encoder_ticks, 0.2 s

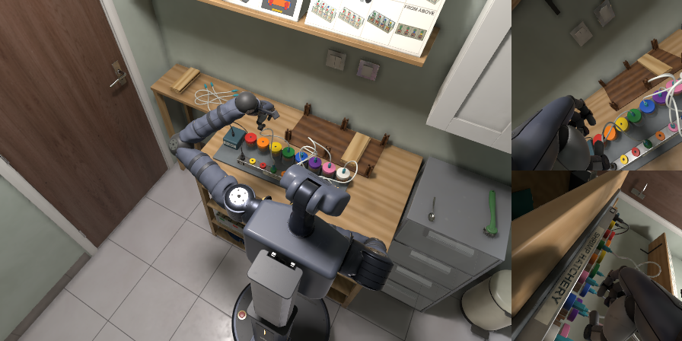R joints 37 6 -93 113 -42 -78 -8, 413 133 956, 97 -17 -17, 17 98 0, 14, tips 18 27 107, 17 67 108, 7 43 75, -10 40 67, -21 39 60. L joints 95 76 -52 124 88 -99 45, 421 324 1228, 1 0 -100, -100 0 -1, 15, tips 17 -26 106, 17 -69 107, 7 -44 74, -10 -40 66, -21 -39 59. Torso joints 721. Base. Camera -383 -126 2204, 49 31 -81, 50 -86 -3
2464,2115,988,3337,1574,1164,1953,14,18,27,107,17,67,108,7,43,75,-10,40,67,-21,39,60,3134,2913,1453,3457,3045,916,2561,15,17,-26,106,17,-69,107,7,-44,74,-10,-40,66,-21,-39,59,721,0,0,2048

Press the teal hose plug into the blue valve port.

2476,2132,1000,3320,1587,1200,1968,12,17,27,106,17,66,108,7,43,75,-10,40,66,-21,39,59,3134,2913,1453,3457,3045,916,2562,15,16,-26,106,17,-68,107,7,-44,73,-10,-40,66,-21,-39,59,721,0,0,2048
